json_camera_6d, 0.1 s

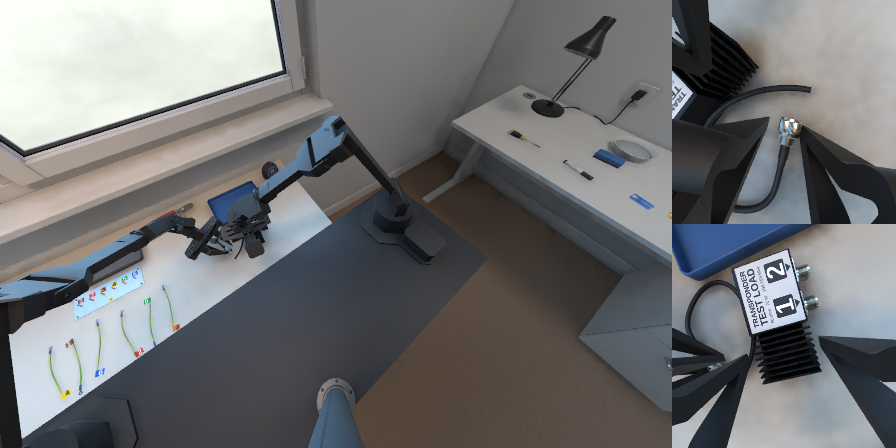R -303 32 802, -17 30 94, 88 -38 28, 66. L -396 87 812, 46 45 77, -53 83 -17, 30. Camera 752, 0 -53 -85
{"right": {"position": [-0.303, 0.032, 0.802], "rotation": [-0.444, -0.875, 0.195, 0.879, -0.383, 0.284], "gripper": 0.066}, "left": {"position": [-0.396, 0.087, 0.812], "rotation": [0.711, 0.330, -0.620, -0.533, 0.829, -0.170], "gripper": 0.030}}

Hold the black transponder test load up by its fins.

{"right": {"position": [-0.304, 0.033, 0.804], "rotation": [-0.455, -0.871, 0.186, 0.873, -0.395, 0.286], "gripper": 0.066}, "left": {"position": [-0.397, 0.088, 0.812], "rotation": [0.716, 0.326, -0.617, -0.530, 0.830, -0.176], "gripper": 0.030}}
